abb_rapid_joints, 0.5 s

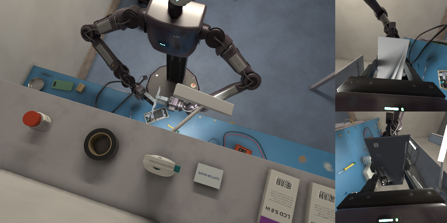R joints 31 63 -74 120 10 17 -41, 431 -11 238, 41 91 0, 0 0 100, 75. L joints 51 60 -87 110 -2 40 -36, 405 6 238, 0 -100 0, -3 0 -100, 75. Torso joints 745. Base. Camera 808 186 1459, -27 -8 -96, -29 96 0
T_ROB_R: MoveAbsJ [30.8,63.0,-73.6,119.9,10.1,16.8,-41.3], vmax, fine, tool0;
T_ROB_R: g_MoveTo 75.4;
T_ROB_L: MoveAbsJ [51.3,60.5,-87.2,110.3,-1.6,40.2,-36.1], vmax, fine, tool0;
T_ROB_L: g_MoveTo 75.4;
Set_torso [744.8];
Set_base [0.0,0.0,0.0];

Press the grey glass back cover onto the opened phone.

T_ROB_R: MoveAbsJ [30.9,63.2,-73.7,120.4,9.8,16.2,-41.6], vmax, fine, tool0;
T_ROB_R: g_MoveTo 96.4;
T_ROB_L: MoveAbsJ [51.2,60.4,-87.2,110.3,-1.6,40.2,-36.0], vmax, fine, tool0;
T_ROB_L: g_MoveTo 72.8;
